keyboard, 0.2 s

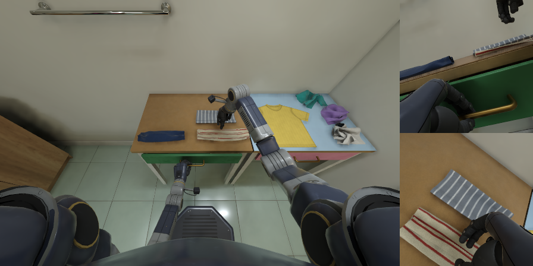R 115 576 463, -9 92 -38, -4 38 92, 24, tips 15 27 124, 24 67 126, 6 67 125, -10 41 66, -21 39 59. L -61 757 301, 30 76 57, 22 53 -82, 0, tips 15 -41 123, 24 -52 126, 8 -49 124, -10 -43 56, -22 -41 51. Base. Head 0 54. Camera 1448, 0 82 58, 100 0 0

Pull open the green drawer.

L> s14
